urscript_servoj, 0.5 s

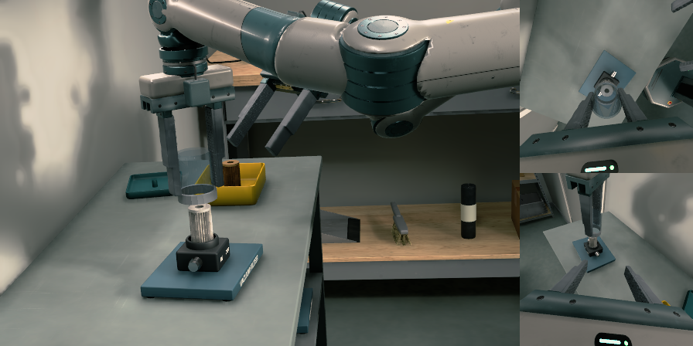R joints 46 31 -34 123 -132 85 20, 656 -100 168, 59 47 -65, 62 -78 0, 89. L joints 85 9 -71 59 -104 103 164, 748 51 151, 0 0 -100, -90 -44 0, 57. Torso joints 707. Camera 674 1282 520, -2 -96 -28, -100 4 -7
servoj([0.7983, 0.5464, -0.5975, 2.1511, -2.3062, 1.4788, 0.3442]) # right
rq_move(78) # right
servoj([1.4841, 0.1530, -1.2384, 1.0277, -1.8162, 1.7939, 2.8592]) # left
rq_move(141) # left
set_torso([0.707])

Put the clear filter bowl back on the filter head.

servoj([0.7987, 0.5457, -0.5983, 2.1513, -2.3072, 1.4793, 0.3447]) # right
servoj([1.4538, 0.1583, -1.2493, 1.0392, -1.8303, 1.7672, 2.8631]) # left
rq_move(161) # left
